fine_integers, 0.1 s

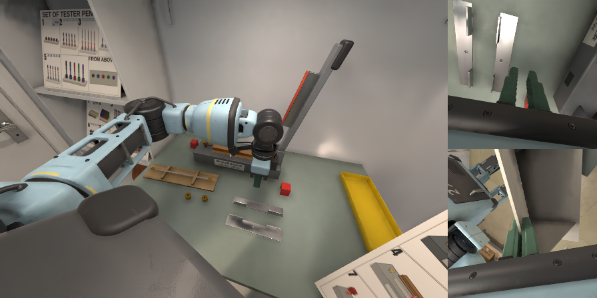R 352 -311 281, -41 28 -87, 72 -49 -50, 3. L 499 155 83, 0 -2 -100, 94 34 0, 15. Base. Head 37 39. Camera 174 51 483, 62 46 -63, 60 -80 0
35241,-31130,28092,-23510,-12453,3352,270,49913,15475,8280,18015,25613,-196,1516,0,0,0,6410,6814

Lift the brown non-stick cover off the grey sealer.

35247,-31127,28196,-23473,-12437,3380,32,53020,19664,9680,17997,25612,-130,3816,-13,-5,0,6396,6803
